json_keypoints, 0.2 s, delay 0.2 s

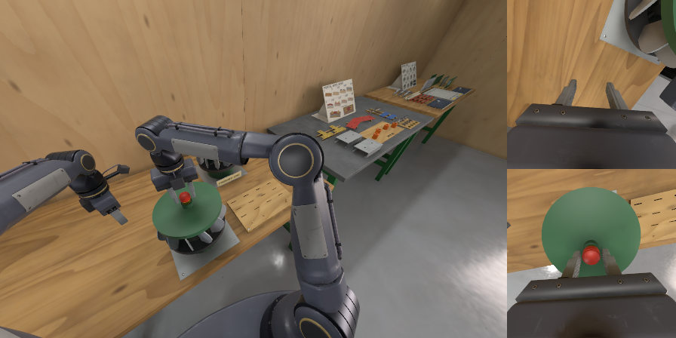R 452 57 250, 0 0 -100, 14 -99 0, 41. L 513 284 177, 0 0 -100, -87 -50 0, 56. Base. Camera 52 -28 672, 70 -26 -66, -35 -94 0
{"right": {"points": [451.6, 56.9, 370.4, 448.0, 86.8, 250.3, 456.2, 26.5, 250.5]}, "left": {"points": [513.0, 284.3, 297.2, 480.2, 264.9, 177.2, 545.9, 303.0, 177.1]}, "base": [0.0, 0.0, 0.000]}

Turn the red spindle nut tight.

{"right": {"points": [451.6, 57.4, 370.8, 424.8, 70.7, 250.7, 478.7, 42.5, 251.0]}, "left": {"points": [513.1, 284.1, 297.2, 480.1, 264.8, 177.3, 545.9, 302.9, 177.1]}, "base": [0.0, -0.1, 0.000]}
